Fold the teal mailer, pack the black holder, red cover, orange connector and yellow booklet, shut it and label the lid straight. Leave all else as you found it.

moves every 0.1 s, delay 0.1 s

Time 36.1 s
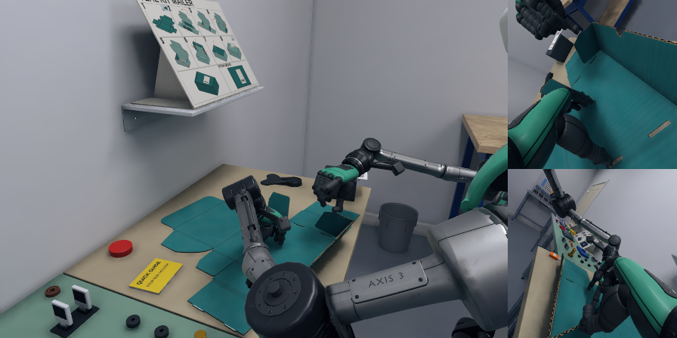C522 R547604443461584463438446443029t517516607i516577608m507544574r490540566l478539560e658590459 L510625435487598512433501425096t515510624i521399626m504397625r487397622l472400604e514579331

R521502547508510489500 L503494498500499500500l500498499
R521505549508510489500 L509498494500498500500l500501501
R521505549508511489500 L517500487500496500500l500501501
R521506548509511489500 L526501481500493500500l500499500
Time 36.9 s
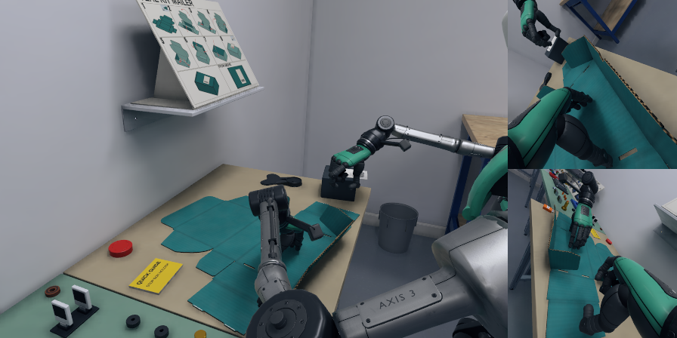C522 R565610482479597489414477454029t516516607i516577608m507544574r490540566l478539560e669576466 L521627426486598511441500419096t515510623i521396625m504396625r487396622l473400604e514580320

R518539528 L500513499
R509549514 L500513499498500500500
R501546503 Lm501500501
R497532500
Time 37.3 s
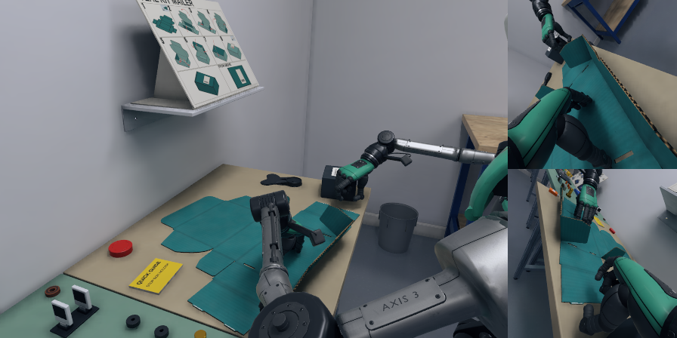C522 R572627491480597489414477454029t516516607i516577608m507544574r490540566l478539560e669579465 L521628426486598512441502419096t514511623i520396625m503396625r487395622l473400605e514580319

R497517499 Lt502499501
Lt502498501i501499500m502499501
Lt503498501
R498504501t501500500 Li502499500
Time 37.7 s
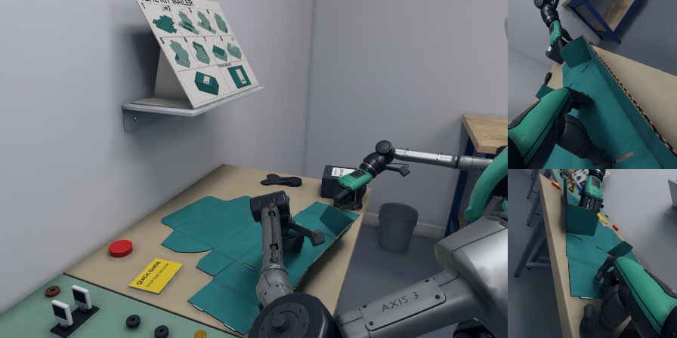C522 R572632490480597490414478454029t515517607i516577608m507544574r490540566l478539560e668582463 L521628426486598513441502419096t514511623i520396625m503396625r487395622l473400605e514580319

Lt503498500m503499501
R498504500t502499500
R497504497
R495503494 L499514499t503498501
R494503491 L500515499t503497501
